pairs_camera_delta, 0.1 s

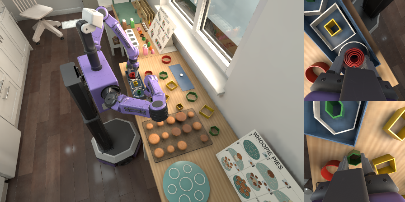R -6 -10 1316, 0 60 80, 72 -56 42, 39. L -164 -231 1475, -9 73 67, -89 -36 27, 59. Base. Camera 1928, 0 -60 -80

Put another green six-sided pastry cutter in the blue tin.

R: position x=-1 y=-14 z=-17 rotation rx=+0.0 ry=-0.1 rz=+0.0 grip=-13 | L: position x=+0 y=+0 z=+1 rotation rx=+0.1 ry=-0.1 rz=+0.0 grip=+15 | base forward=+0 left=+0 turn_left=+0.0
